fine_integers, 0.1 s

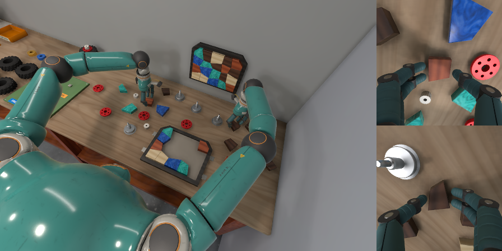R 655 -287 907, 0 1 -100, 81 -59 -1, 43, tips 0 -31 145, 12 29 146, -12 30 146. L 586 174 912, 0 -1 -100, -97 -24 0, 47, tips 0 33 145, 12 -32 146, -12 -31 147. Base. Camera 56 -244 1610, 55 18 -81, 41 -91 7
65491,-28666,90737,-27871,-14206,-62,4307,0,-3066,14491,1152,2947,14640,-1151,2955,14629,58584,17381,91189,24641,-19363,120,4741,0,3257,14519,1152,-3238,14648,-1151,-3150,14666,0,0,0

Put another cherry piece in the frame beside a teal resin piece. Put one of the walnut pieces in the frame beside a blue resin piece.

65483,-28668,90038,-27872,-14211,-72,3776,0,-2822,14452,1151,2543,14637,-1151,2599,14626,58595,17361,90361,24640,-19371,146,4140,0,2988,14479,1151,-2834,14642,-1151,-2750,14663,-2,-1,0
